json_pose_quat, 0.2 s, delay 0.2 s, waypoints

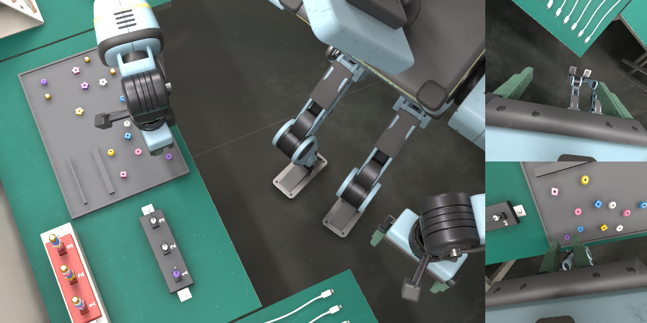R 496 -234 890, 1 0 -100, -42 -91 -1, 22. L 426 284 1056, 0 0 -100, 0 -100 0, 110. Base. Camera 833 216 2099, -32 -22 -92, -64 76 4
{"right": {"position": [0.496, -0.234, 0.890], "rotation": [0.003, -0.977, 0.214, -0.005], "gripper": 0.022}, "left": {"position": [0.426, 0.284, 1.056], "rotation": [0.001, 1.000, 0.000, 0.000], "gripper": 0.110}, "base": [0.000, 0.000, 0.000]}

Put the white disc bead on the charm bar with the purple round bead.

{"right": {"position": [0.437, -0.308, 0.860], "rotation": [-0.004, -0.977, 0.214, -0.008]}, "left": {"rotation": [0.000, 1.000, 0.000, 0.000]}}
